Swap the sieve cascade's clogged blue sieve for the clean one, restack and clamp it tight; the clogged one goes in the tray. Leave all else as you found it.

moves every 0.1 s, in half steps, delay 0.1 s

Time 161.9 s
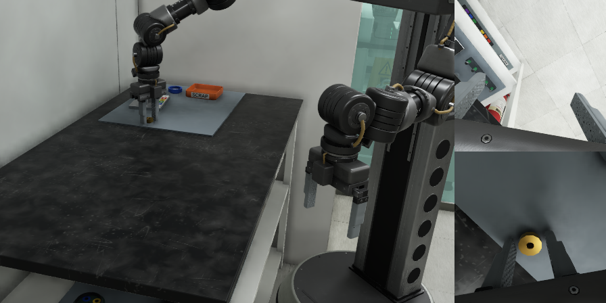C523 R444640627500600499564500577043e495536635 L554621451500600500552500414110e609574503

hold
R502490500500506502500
R502478500500516500500
R500454502500534500500
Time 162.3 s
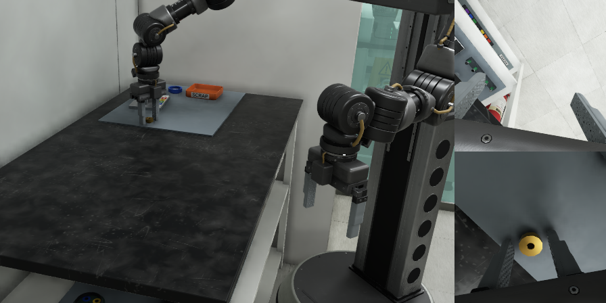C523 R444639627500600500565500576043e494535638 L554620451500600500552500414110e609574503

R500426502500558500500
R498396502500578500500
R500378502500594498500
R501374508500604498500
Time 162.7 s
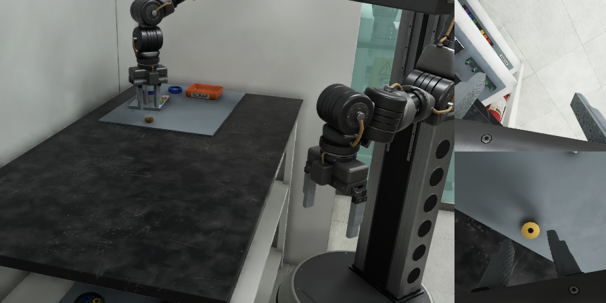C523 R444625627499600500589501545043e491526653 L554620451500600500552500414110e609574503

R499382518500608498500e493436556
R497394535500610498500e490420552
R498408551500612498500e494418554
R497426569500612498500e503426556
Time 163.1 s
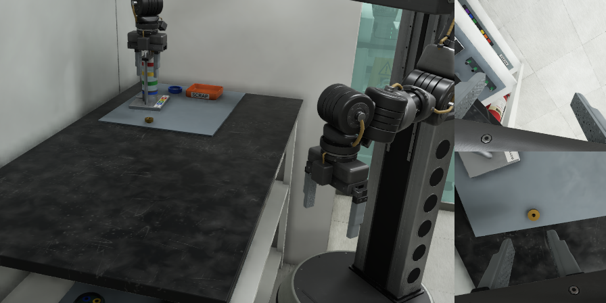C523 R443600631499600500596501471043e489513666 L554620451500600500552500414110e609574503

R495442584500612498500e509434555
R494460600500612498500e517438558
R492478615500610500500e520456560
R491490623500606500500e523480557
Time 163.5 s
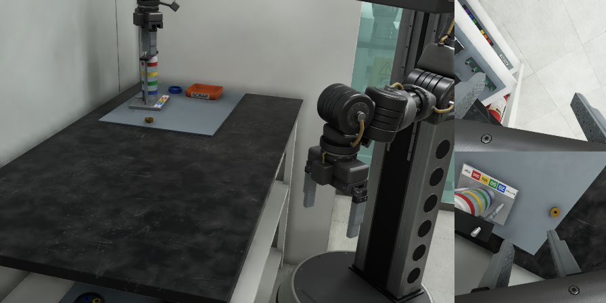C523 R442588648500600500545500411043e490499678 L554620451500600500552500414110e609574503

R490498629500604500500e524500551
R491502625500600500500e521510541
R493506610500592500500e517512528
R493508586500576500500e508512513
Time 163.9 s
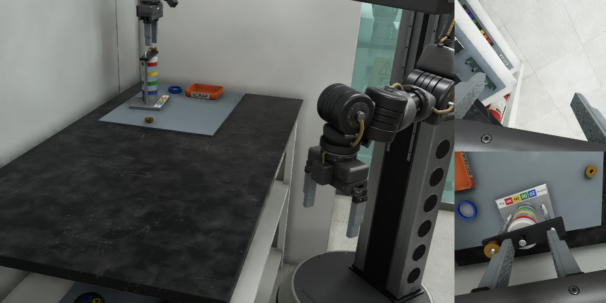C523 R440587677500600500463500407043e496498690 L554620451500600500552500414110e609574503

R496512553500552500500e505510503
R498510527500530500500
hold
hold
